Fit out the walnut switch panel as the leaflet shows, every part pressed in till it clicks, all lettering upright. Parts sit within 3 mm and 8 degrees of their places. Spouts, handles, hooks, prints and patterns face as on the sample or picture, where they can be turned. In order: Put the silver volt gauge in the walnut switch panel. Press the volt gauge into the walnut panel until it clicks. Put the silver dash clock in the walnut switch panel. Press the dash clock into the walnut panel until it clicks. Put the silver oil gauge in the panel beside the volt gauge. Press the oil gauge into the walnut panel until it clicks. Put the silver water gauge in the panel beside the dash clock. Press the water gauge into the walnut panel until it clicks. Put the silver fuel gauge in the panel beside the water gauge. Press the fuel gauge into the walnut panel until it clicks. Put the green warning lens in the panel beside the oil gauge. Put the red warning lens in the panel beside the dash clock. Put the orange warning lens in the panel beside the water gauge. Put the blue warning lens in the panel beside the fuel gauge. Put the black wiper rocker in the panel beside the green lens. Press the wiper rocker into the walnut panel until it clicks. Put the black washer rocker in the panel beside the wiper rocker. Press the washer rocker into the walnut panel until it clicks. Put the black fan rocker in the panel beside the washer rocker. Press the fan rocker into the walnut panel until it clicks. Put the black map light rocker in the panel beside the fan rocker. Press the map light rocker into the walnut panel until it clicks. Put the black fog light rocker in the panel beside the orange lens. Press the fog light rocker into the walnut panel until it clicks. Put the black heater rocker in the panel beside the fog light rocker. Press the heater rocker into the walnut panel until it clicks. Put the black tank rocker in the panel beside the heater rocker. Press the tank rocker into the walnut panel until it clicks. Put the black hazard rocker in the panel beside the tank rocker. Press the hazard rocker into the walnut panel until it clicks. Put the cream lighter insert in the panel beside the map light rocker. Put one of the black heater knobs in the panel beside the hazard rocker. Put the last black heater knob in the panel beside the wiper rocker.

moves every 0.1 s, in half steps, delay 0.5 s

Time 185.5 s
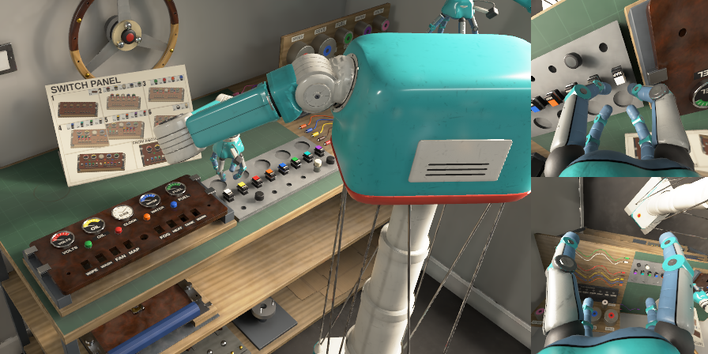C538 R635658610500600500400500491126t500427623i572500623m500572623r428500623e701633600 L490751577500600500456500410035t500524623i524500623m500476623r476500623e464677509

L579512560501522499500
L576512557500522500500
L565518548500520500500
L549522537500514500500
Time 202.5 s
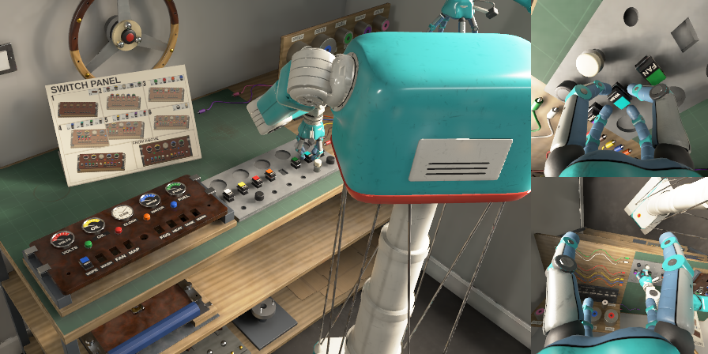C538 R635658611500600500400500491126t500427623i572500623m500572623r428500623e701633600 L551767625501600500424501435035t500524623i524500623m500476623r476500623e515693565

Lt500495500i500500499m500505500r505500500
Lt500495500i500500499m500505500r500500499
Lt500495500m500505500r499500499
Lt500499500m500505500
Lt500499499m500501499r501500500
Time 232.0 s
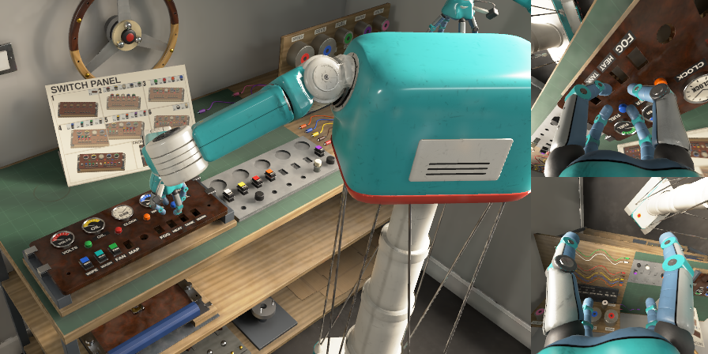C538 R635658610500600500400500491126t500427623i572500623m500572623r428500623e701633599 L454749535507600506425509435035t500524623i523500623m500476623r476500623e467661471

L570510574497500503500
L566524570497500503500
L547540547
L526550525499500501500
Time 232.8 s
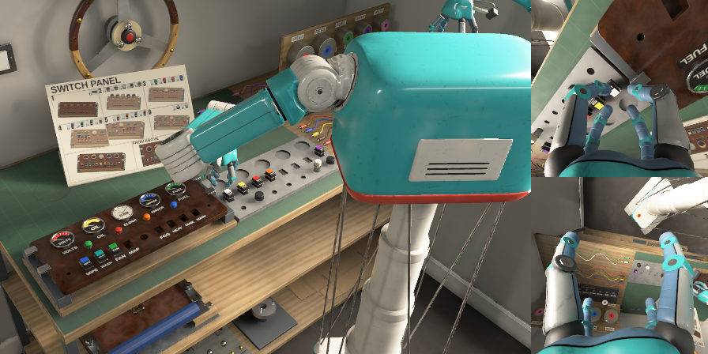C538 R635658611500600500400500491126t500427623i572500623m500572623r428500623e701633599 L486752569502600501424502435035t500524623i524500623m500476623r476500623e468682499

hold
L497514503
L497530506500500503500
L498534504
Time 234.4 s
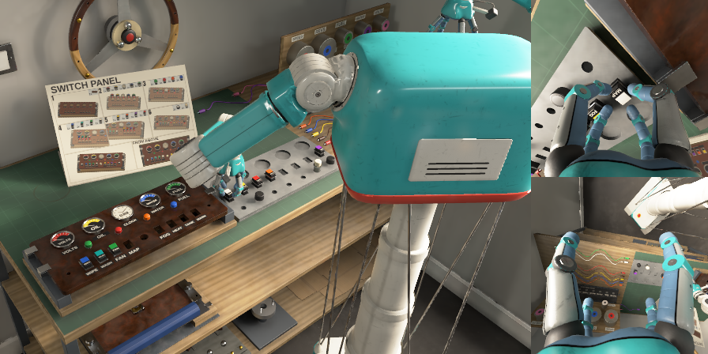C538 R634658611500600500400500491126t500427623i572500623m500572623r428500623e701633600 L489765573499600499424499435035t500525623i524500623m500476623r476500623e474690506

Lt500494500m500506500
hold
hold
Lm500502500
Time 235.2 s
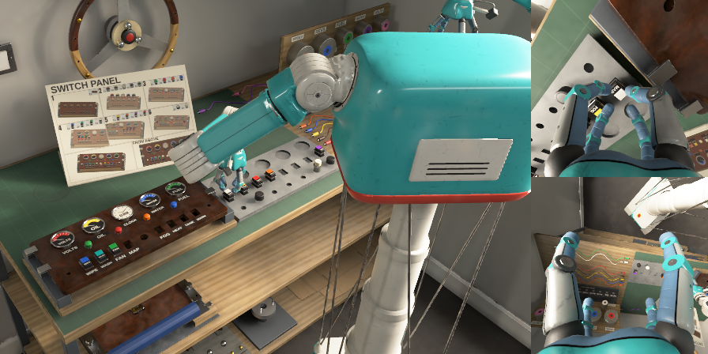C538 R635658611500600500400500491126t500427623i572500623m500572623r428500623e701633599 L489761573493600495424492435025t500519623i524500623m500481623r476500623e472689508

hold
L501512501499500501500
L501524504497500503500
L501528501
L501524499
L500512500
L500502500
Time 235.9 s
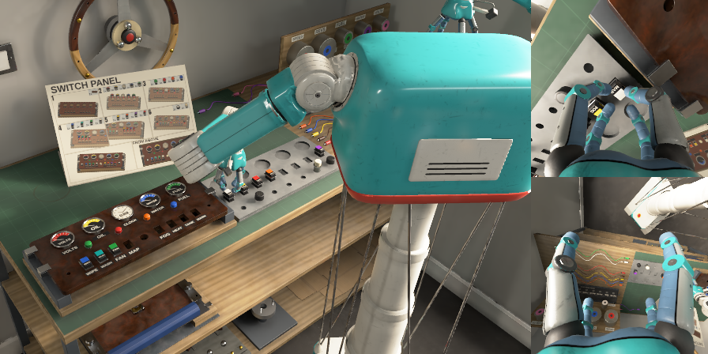C538 R635658610500600500400500491126t500427623i572500623m500572623r428500623e701633600 L489761573493600494424491435024t500518623i524500623m500482623r476500623e472689508

hold
hold
L500498497t500495500i496500500m500504500r505500500
hold
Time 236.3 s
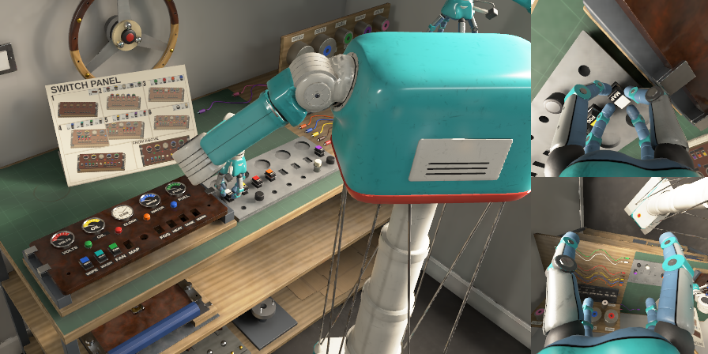C538 R635658611500600500400500491126t500427623i572500623m500572623r428500623e701633599 L489767573492599493424490435024t500518623i524500623m500482623r476500623e475691510

L499498499t500495500i496500500m500504500r505500500
Lt500495500i496500500m500505500r505500500
Lt500500499i501500500m500499500r505500500
Lt500496498i496500498m500504498r504500498
Lt500491495i488500495m500512494r511500494
Lt500488494i483500493m500516492r515500492
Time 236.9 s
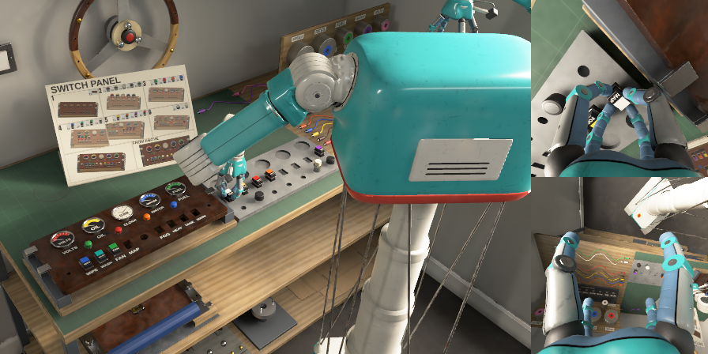C538 R635658610500600500400500491126t500427623i572500623m500572623r428500623e701633599 L489767573492599493424490435018t500515623i521500623m500484623r479500623e475692510

Li484500493r514500493
L500498497
L500490497
L499478499e499500496
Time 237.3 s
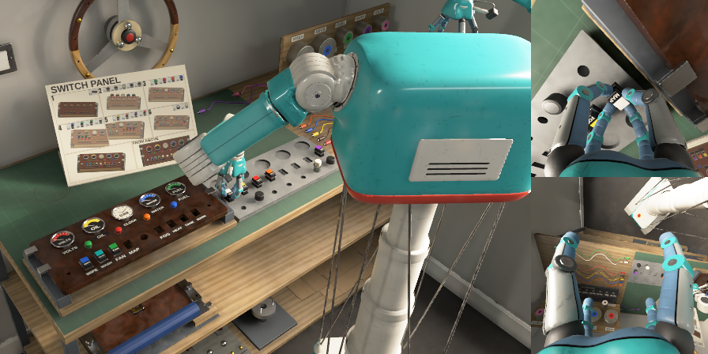C538 R635658610500600500400500491126t500427623i572500623m500572623r428500623e701633599 L489767573492599493424490435016t500514623i521500623m500484623r482500624e475692510

L499460499
L497442494
L488422484
L475414471
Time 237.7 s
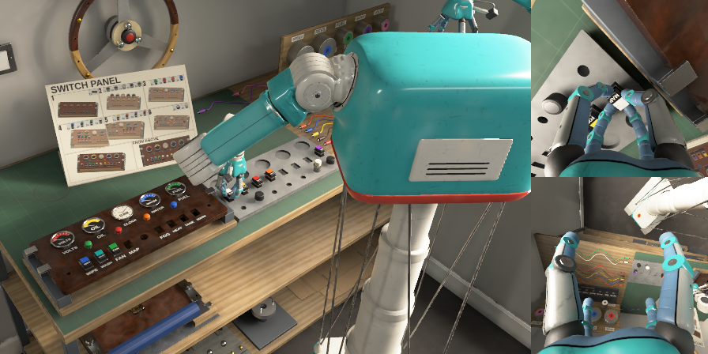C538 R635658610500600500400500491126t500427623i572500623m500572623r428500623e701633599 L489767573492599493424490435013t500512623i520500623m500486623r483500623e475692510

L459432454t500489494i484500492m501515492r515500493
L442458436t500488494i482500491m501517491r517500492
L434482427t500489494i484500492m501515492r515500493
L431494425t500490495i485500493m501514493r514500493
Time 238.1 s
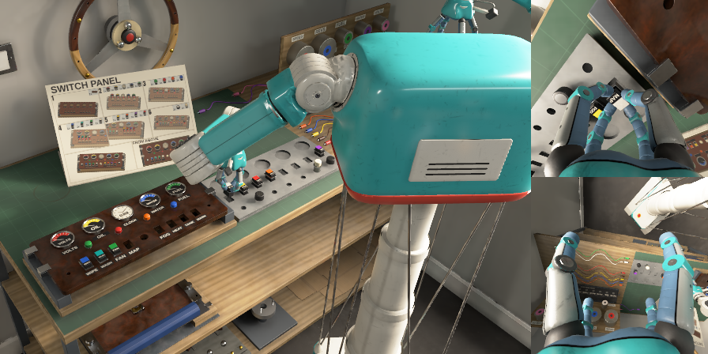C538 R635658611500600500400500491126t500427623i572500623m500572623r428500623e701633600 L488759573492599493425490435013t500512623i520500623m500486623r483500623e473689509

L430500423m501514493e496448429
L431500425m501514493e502452432
L431500425e503452442
L430500423500500500500e506454448
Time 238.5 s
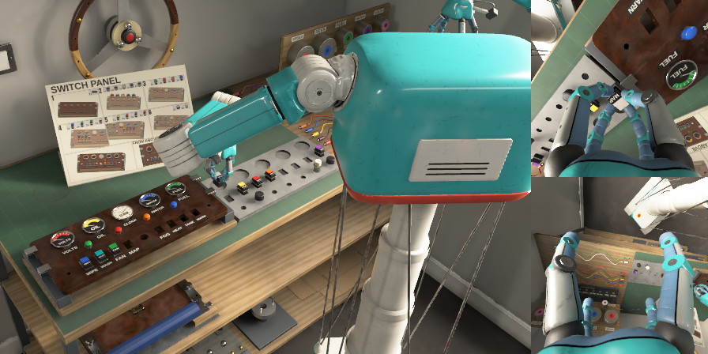C538 R635658611500600500400500491126t500427623i572500623m500572623r428500623e701633600 L480745563492599493425490435013t500512623i520500623m500486623r483500623e465677498

L430500423e510460449
L431500425501500499500
L430500426m501514493
L428500424m501514493
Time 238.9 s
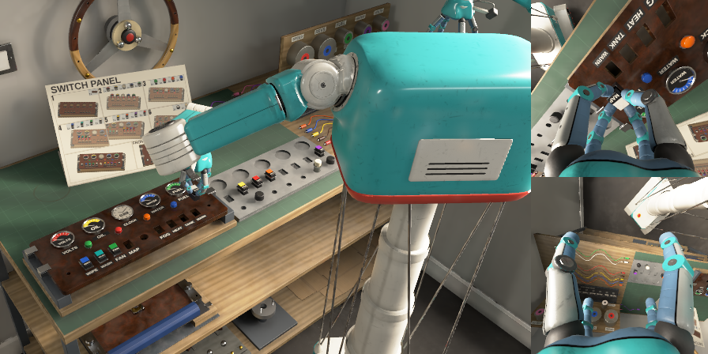C538 R635658610500600500400500491126t500427623i572500623m500572623r428500623e701633599 L464745547492600494425490435013t500512623i520500623m500486623r483500623e463664483

L428502424m501514493
L433504426m502514493
L446516441m502514493
L463524458500500500500i484500493m502514493
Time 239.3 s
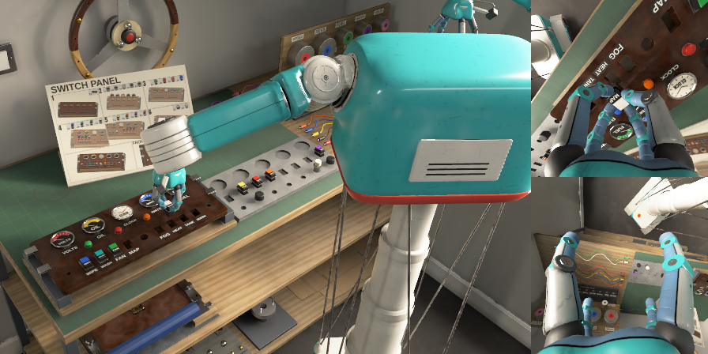C538 R635658610500600500400500491126t500427623i572500623m500572623r428500623e701633600 L449745530493600494424491435013t500512623i520500623m500486623r483500623e465655472

L481518480m502514493
L494508494m502514493
Lm502514493
Lm502514493
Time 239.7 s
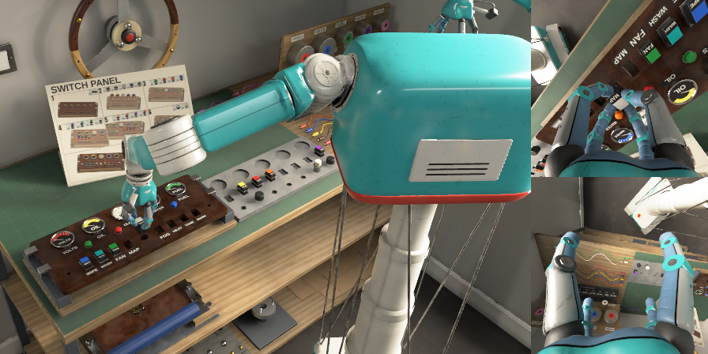C538 R635658610500600500400500491126t500427623i572500623m500572623r428500623e701633600 L433746513493600494425491435013t500512623i520500623m500486623r483500623e468651465

Lm502514493
L500498500m502514493
Lm502514493
L500500503501496499500m502514493
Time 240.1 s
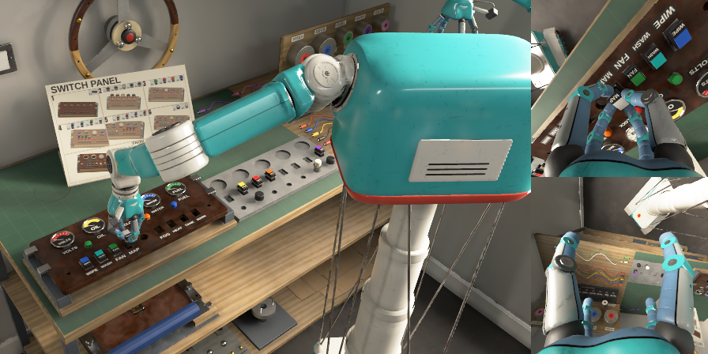C538 R634658610500600500400500491126t500427623i572500623m500572623r428500623e701633600 L428750508493600494424491435013t500512623i520500623m500486623r483500623e469654465

L498504504504492499500m502514493
L498504504m502514493
L499504501500498500500m502514493
L500504500m502514493
L500506500m502514493
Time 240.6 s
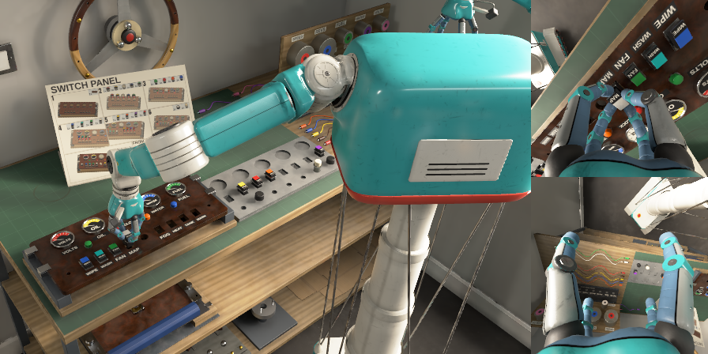C538 R635658610500600500400500491126t500427623i572500623m500572623r428500623e701633600 L428750508493600494424491435013t500512623i520500623m500486623r483500623e469654465

L500514500t501489494i482500491m502516492r516500492
L500518500t501487493i480500489m502518490r518500490
L500520500t500485491i479500489m500520488r520500489
hold
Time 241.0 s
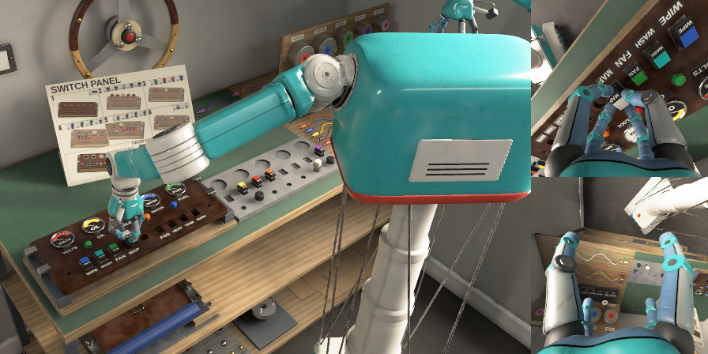C538 R635658610500600500400500491126t500427623i572500623m500572623r428500623e701633600 L428752509494600496427493432013t500512623i520500623m500486623r483500623e469656466

hold
L499512499
L499502499
L500496500
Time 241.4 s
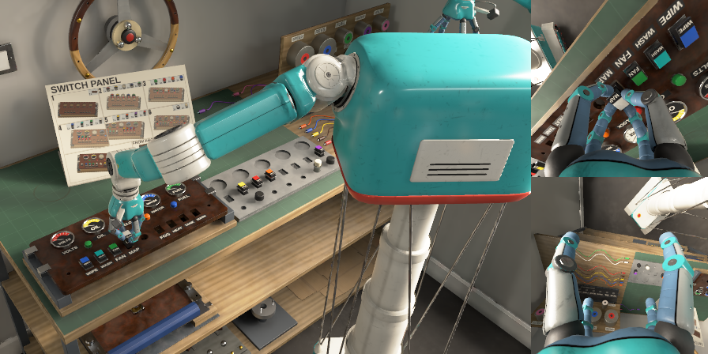C538 R635658610499600500400499491126t500427623i572500623m500572623r428500623e701633599 L428752509494600496427492432013t500512623i520500623m500486622r483500622e469656466

L501490499
Lt500488493i482500491m500517490r517500491
L499496499t500490495i485500494m500514493r514500494
L499500499
Lr514500493
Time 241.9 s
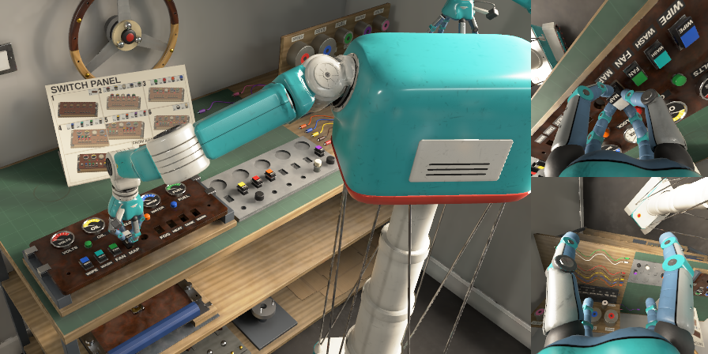C538 R635659610500600500400500491126t500427623i572500623m500572623r428500623e701633599 L428752509494600496427493432013t500512623i520500623m500486622r483500622e469656466

Li485500493
hold
hold
L499500499501500499500
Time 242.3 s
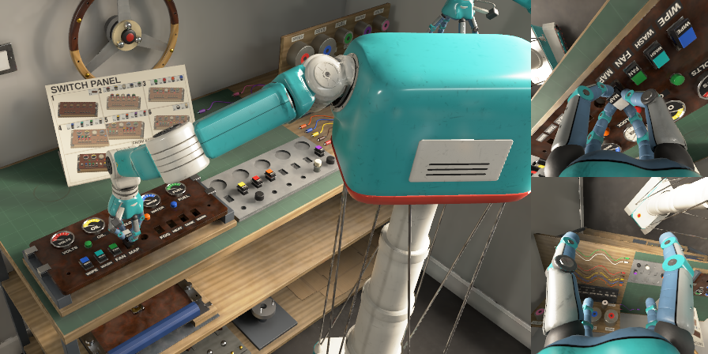C538 R635658610500600500400500491126t500427623i572500623m500572623r428500623e701633600 L428751509494600496427493432013t500512623i520500623m500486622r483500623e469655465

L500504497502500496500
L501506499
L500508500
L500512500t500489494i484500492m500515492r515500492
L500516500t500487493i482500491m500517490r517500491
